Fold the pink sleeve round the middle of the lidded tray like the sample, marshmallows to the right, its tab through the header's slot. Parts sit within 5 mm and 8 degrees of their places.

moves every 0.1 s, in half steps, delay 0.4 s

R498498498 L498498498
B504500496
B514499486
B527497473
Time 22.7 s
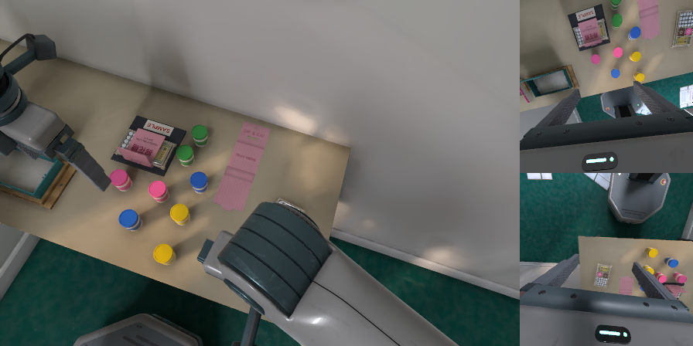C565 R506632261500600500409500541128e567577204 L425628309500600500591500459128e343573325

B537495464
B541495461
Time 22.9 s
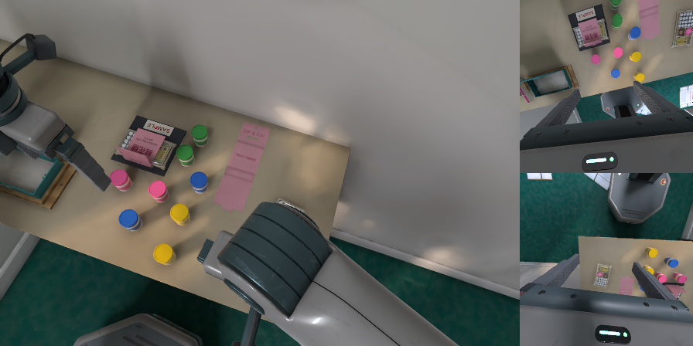C565 R506632261500600500409500541128e567577204 L425628309500600500591500459128e343573325

B538495463
B529496471
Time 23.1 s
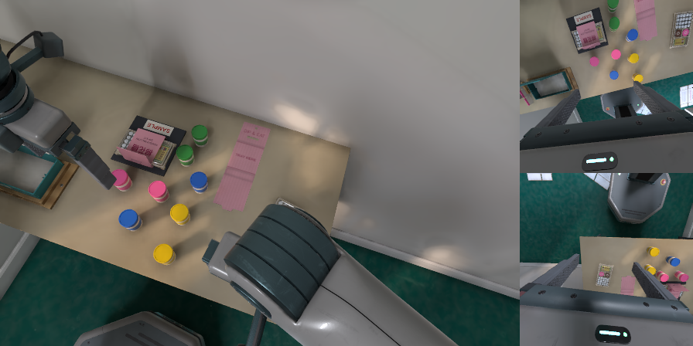C565 R507632261500600500409500542128e568577203 L427627310500600500591500458128e346573328

B515498484
hold
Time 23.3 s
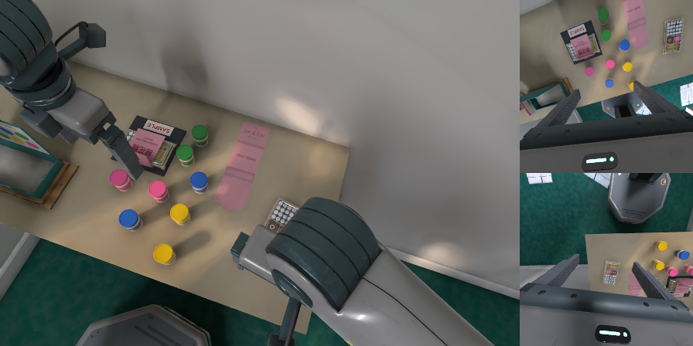C565 R518632263500600500412500548128e573577201 L442628317500600500587500452128e358573337

hold
hold
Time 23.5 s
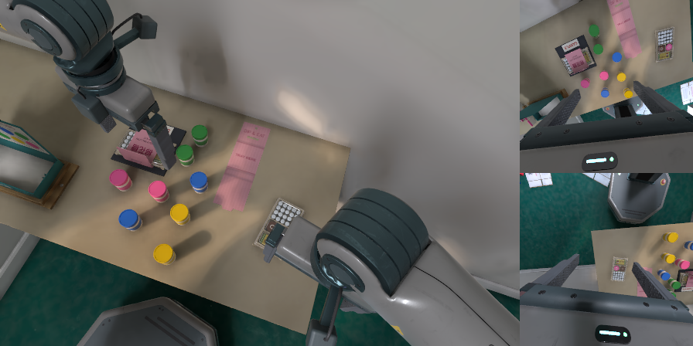C565 R528633265499600499415500553128e578577199 L454628323499600499585500447128e372573347

hold
hold
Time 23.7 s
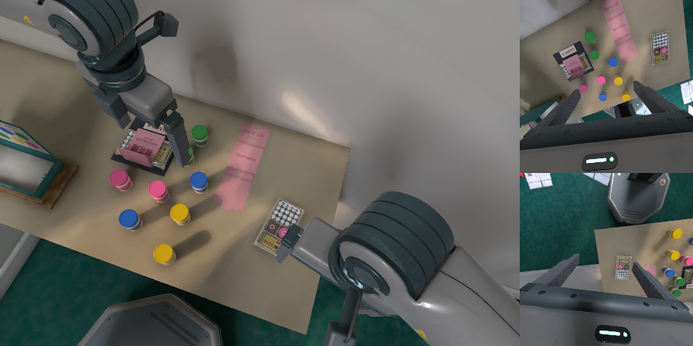C565 R531633264499600500416500555128e581576197 L458628323499600500584501446128e378572352

hold
hold
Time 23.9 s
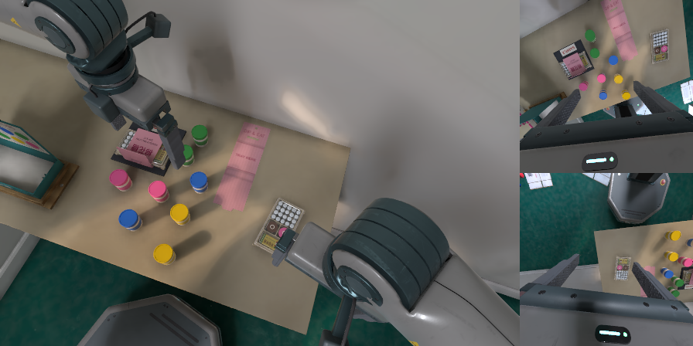C565 R528632262500600500416500554128e581576197 L456627322500600500584500446128e378572351

hold
hold
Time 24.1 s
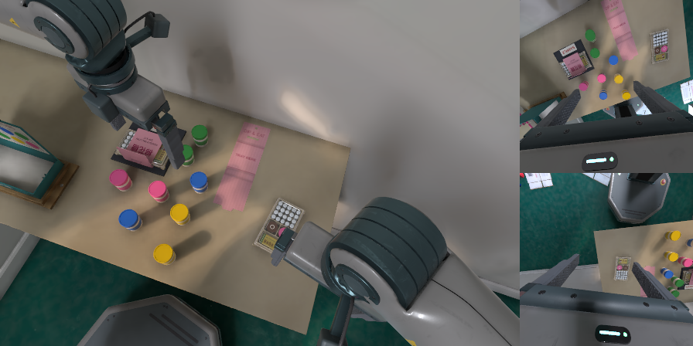C565 R529632263500600500416500554128e581577197 L456627322500600500584500446128e378573351

hold
hold
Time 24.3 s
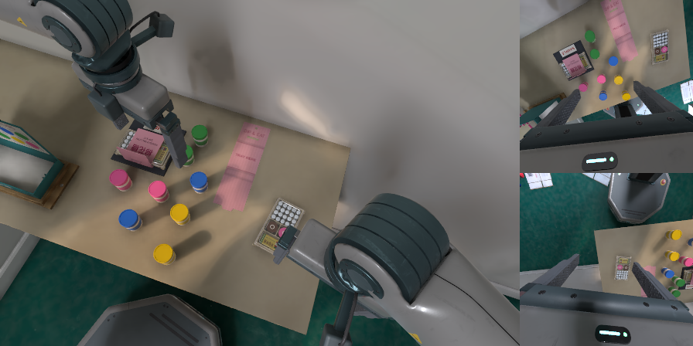C565 R530633264500600500416500554128e581577197 L457628323500600500584500446128e378573351

R494516523500498500460 L503528483500494500460
R490536548500496500500 L508562466500486500500
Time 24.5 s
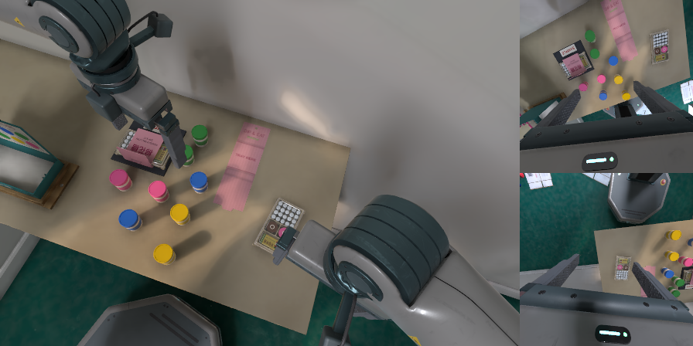C565 R529632263500600500416500554128e581577197 L457627322500600500584500446128e378573351

R483564578500494500500 L515604447500478500500
R483584598500494500500 L522632437500474500500
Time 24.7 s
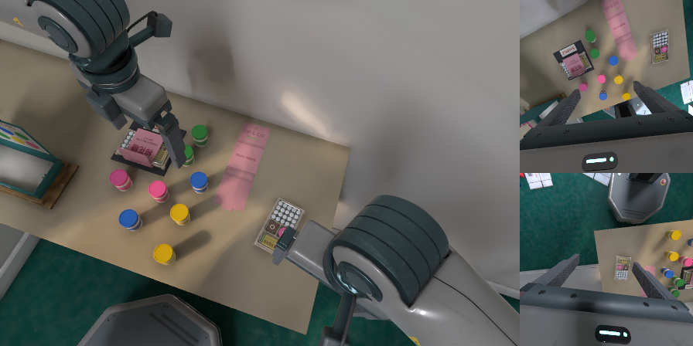C565 R529632263500600500416500554128e581577197 L457628322500600500584500446128e378573351

R480598607502492500500 L523650431500472500500e557586502
R480604607502492500500 L522650429500472498500e559588498
